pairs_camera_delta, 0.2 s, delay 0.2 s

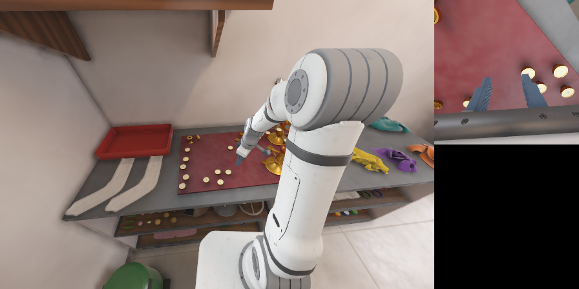R 121 78 734, -12 65 75, -57 58 -59, 46. Base. Camera 691, 0 -71 -70

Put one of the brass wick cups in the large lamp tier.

position x=-57 y=+51 z=+27 rotation rx=-4.8 ry=+8.9 rz=-0.4 | base forward=+0 left=+0 turn_left=+0.0
